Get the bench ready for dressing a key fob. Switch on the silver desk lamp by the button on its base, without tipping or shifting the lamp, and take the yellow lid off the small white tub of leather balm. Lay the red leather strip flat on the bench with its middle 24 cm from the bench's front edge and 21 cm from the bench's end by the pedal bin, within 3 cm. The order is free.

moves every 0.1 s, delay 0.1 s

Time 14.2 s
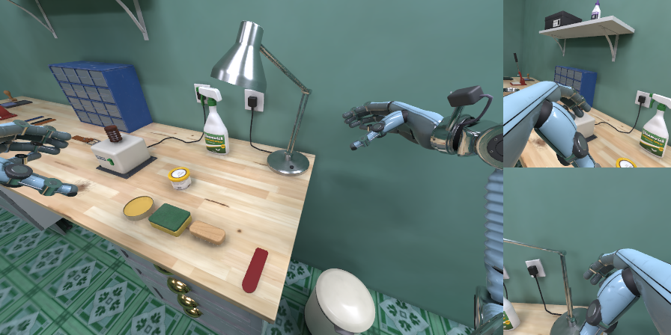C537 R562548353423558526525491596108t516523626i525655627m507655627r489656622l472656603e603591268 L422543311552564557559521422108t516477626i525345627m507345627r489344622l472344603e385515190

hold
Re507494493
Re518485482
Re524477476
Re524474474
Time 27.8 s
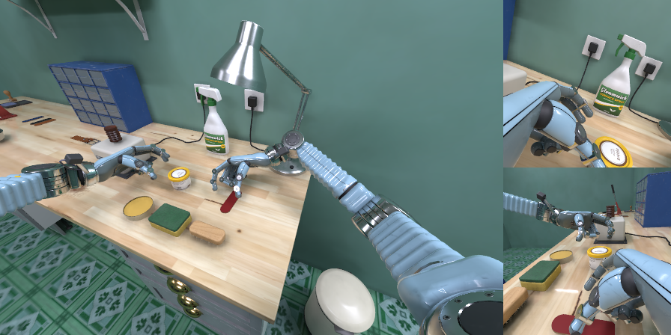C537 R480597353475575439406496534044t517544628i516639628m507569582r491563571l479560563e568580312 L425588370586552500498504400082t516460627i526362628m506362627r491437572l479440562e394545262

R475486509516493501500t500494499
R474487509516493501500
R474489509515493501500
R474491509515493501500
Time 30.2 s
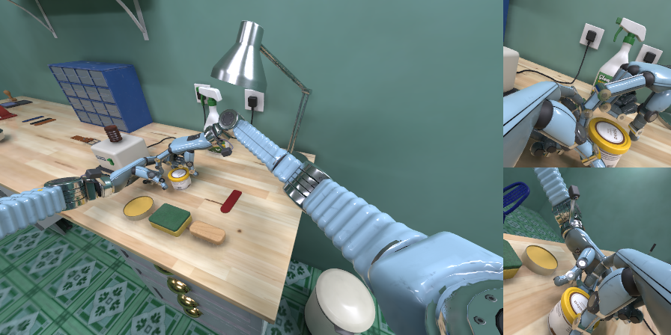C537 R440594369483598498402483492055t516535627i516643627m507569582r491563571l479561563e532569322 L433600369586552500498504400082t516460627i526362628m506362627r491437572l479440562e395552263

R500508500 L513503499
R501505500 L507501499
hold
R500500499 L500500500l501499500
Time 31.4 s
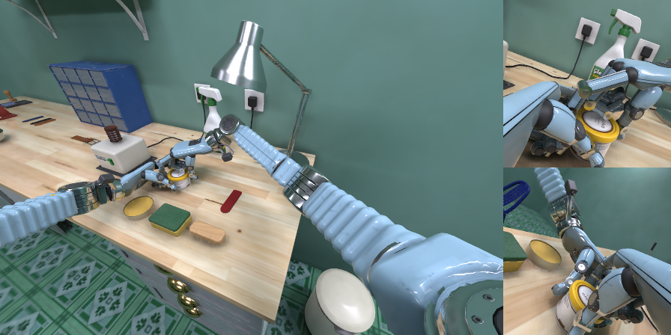C537 R440597369483598499402483492045t516541628i516635628m507569581r491563571l479561563e532570322 L437601369585552500498504400066t516450628i526368628m507369627r491437571l480439562e395553263

Rm500499496r500500496l501500496 Lr500500496
Rt500522500i502468498m500499496r500500496l501500497 Lt501480498i499519499m500516498r500500496l501500497
R500500500m500499496l501500497 Lr499500496l501500497
Rm500499496r499500496l500500497 Lr499500496l500500497
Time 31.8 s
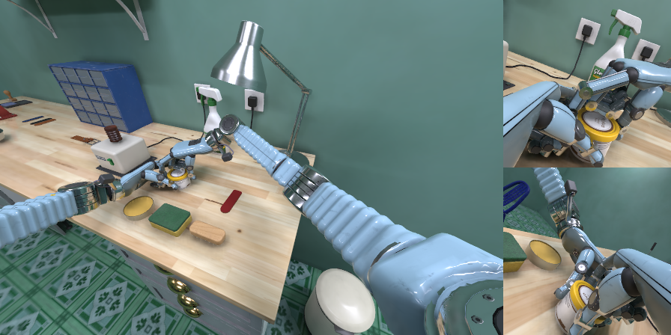C537 R440597369482598499402482492039t516546629i516633628m507569578r491563566l480561558e532570322 L437601369586552500498504400057t516444629i526370628m506372627r491438567l480439558e395553263

Rm500499496r499500496l500500497 Lr499500496l500500497
R500497500
R500494500m501499496r500500497l500501497e503495502 Lr500500496l500500497
R500491500
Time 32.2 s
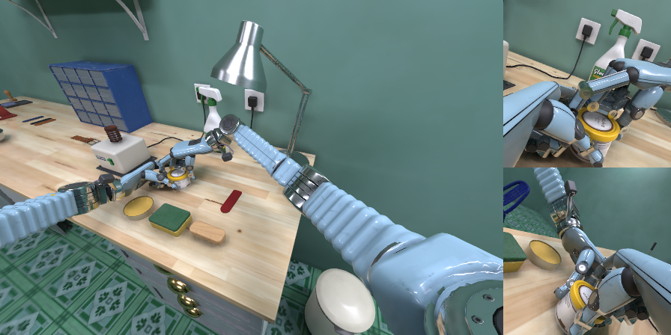C537 R440597369483598498402483492038t516547629i516633628m507568574r491562562l479561554e532570322 L437601369586552500498504400058t516445628i526369628m507372627r491438562l479439554e395553263

R500488499m501500496r500501498l500501498 Lr500499498l500499497
R499485499
R500488500m500500496r499502498l500501498 Lr499498499
R500492500
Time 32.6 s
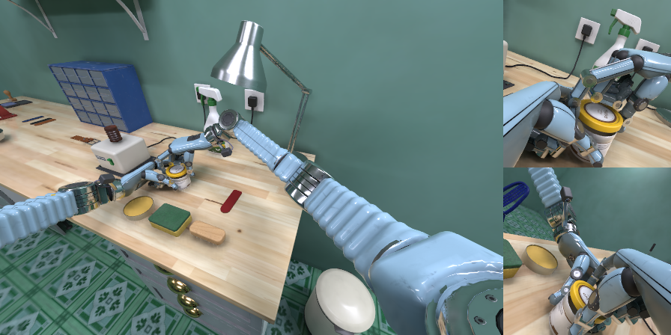C537 R440593369483598499402483492038t516547629i516634628m507568571r491563559l478562552e533567323 L437601369586552500498504400058t516445628i526370628m507372627r491438559l478438551e395553263

R501497499m500500496
Lt502482498r500498499
hold
R502500500 Lt501486499i498515500m500512499
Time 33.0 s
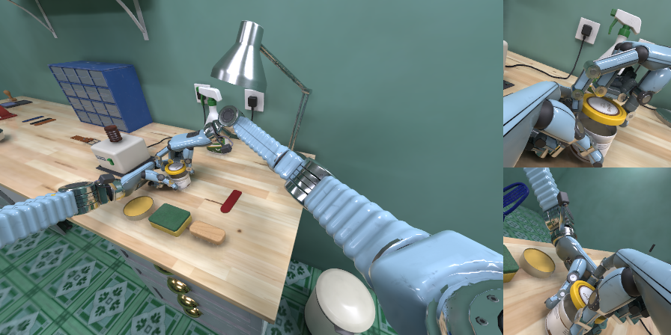C537 R440590369483598499402483492038t516547629i516634628m507569568r490564558l478563551e533567323 L437601369586552500498504400058t516445628i526370628m507372627r491436558l478438551e395553263

R513499501 Lt500495500i499505500m500504500r500501500
R526498502499501500500 Lt500501500i500499500m500499500r500501501
R535499506495506500500 Lt500503500i500497500m500497500
R536500510490510499500 L499499499t500504500i500495500m500495500
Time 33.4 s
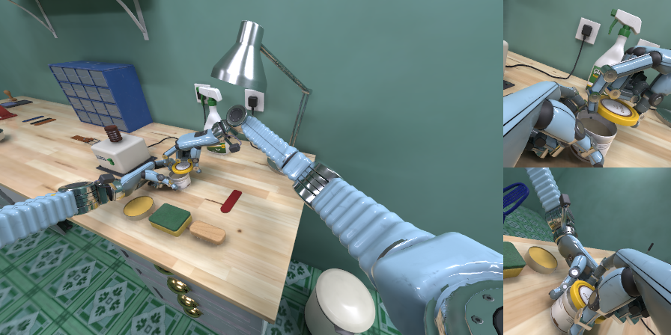C537 R448590370483598498402483494038t516547629i516634628m507569568r490564558l478563551e538568323 L437601369586552500498504400062t516447628i526368628m507370627r491437558l478438551e395553263

R529502511488512499500 L492496500t500520499i500486500m500484500r499499504l501501505
R520503511487513499500 L484492500t500524499i500482499m500482499r500501505l501501504
R515504510487514499500 L479485500t501513500i500490499m500488499r500501510l501501508
R512504510488514499500 L477477499t500508500i500499500m500497500l501500504
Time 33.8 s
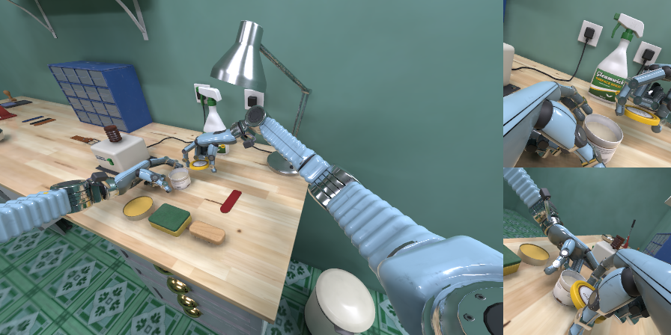C537 R459591374482597483402485516038t516547629i516634628m507569568r490564558l478563551e547570322 L432599369586552500498504400098t516467628i526352628m507353627r491437563l478439555e395552262

R511504509488514499500 L480469493t500502500l500499504
R511506509487514498500 L483465485r500500503l501500502
R511508509487514499500 L488465476r500499502l501500502
R510511509488513499500 L492469470t500500499r500499502
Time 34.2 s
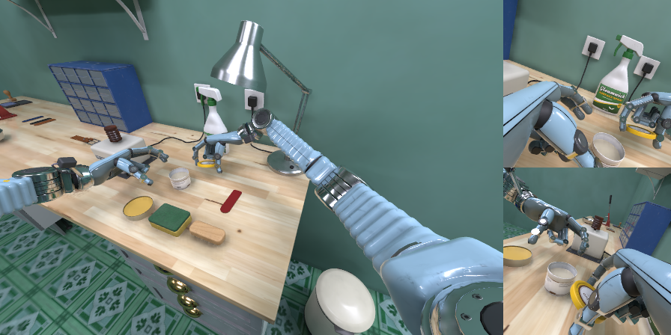C537 R465594378478592466409493542038t516547629i516634628m507569568r490564558l478563551e552571321 L423584363586552500498504400100t516470628i526353628m507353627r491438570l479439560e388540255

R509516508490511499500 L495477473l501500502
R507520506493509499500 L496484480
R504521503496505499500 L499492490
R502517501 L500497497
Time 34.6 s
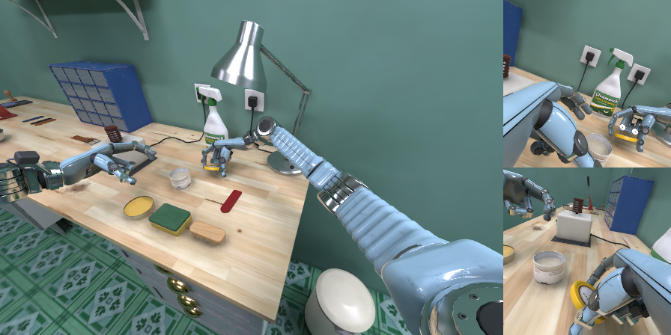C537 R467601381474588459415500553038t516547629i516634628m507569568r490564558l478563551e553573320 L421577354585552501498504400100t516469628i526353628m507353627r491437572l479439562e384534246

R500510500
hold
hold
Rt500514500i502476500m500500499r500501500
Rt500505500i501492501
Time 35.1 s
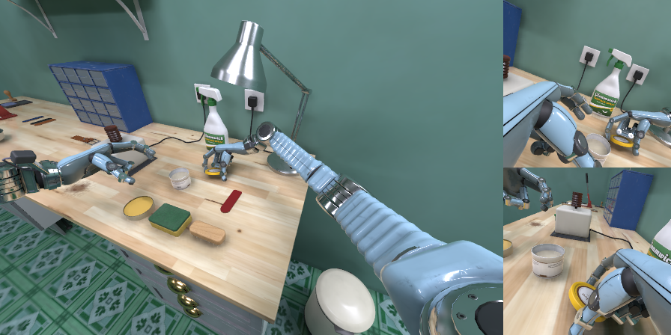C537 R467604381474588459415500553038t516547629i516634628m507569567r490564558l478563551e552574320 L421576354586552500498504400100t516469628i526353628m507353627r491437572l479439562e384534246

Rt500499500i500501500m500499500r500499500
Rt500496500i500503500m500500501r500499500
R500500499t500495500i499504500
Rt500492499i500505500m500501504r500498504l501499505
Rt500492498i500506499m500500509r500500508l501499504
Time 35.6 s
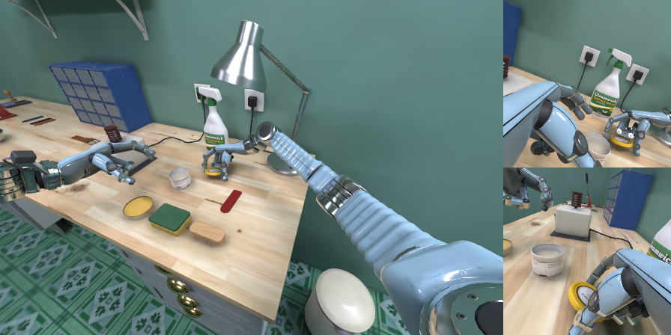C537 R467604381474588459415500553044t516543629i516637628m507569568r491563558l478563550e552574320 L421576354586552500498504400100t516469628i526353628m507353627r491437572l479439562e384534246

R500500500t500495498i500505499m500499510r500500507l501498508
R500498500m500500508r500500504l501500503
R500488500m500500505r499502505l502498505e503492503
R503477499500502501500i500499500m500501503l501499504
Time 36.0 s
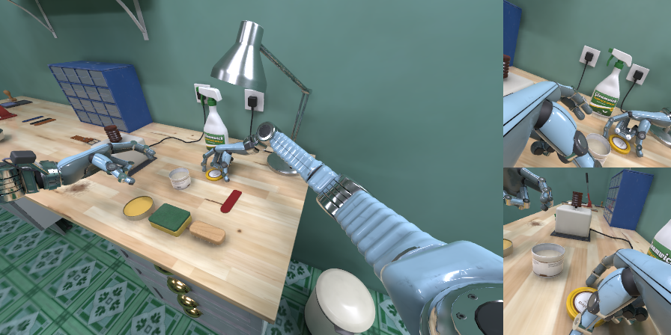C537 R467604381474588459415500553054t516536627i516643627m507568578r491562565l479561558e552574320 L421576354586552500498504400100t516469628i526353628m507353627r491437572l479439562e384534246

R514474496499507501500m500500502r500501504l501499504
R526479493498511501500i500498500r500500503
R534485490497515502500l501501501
R537491488497517503500
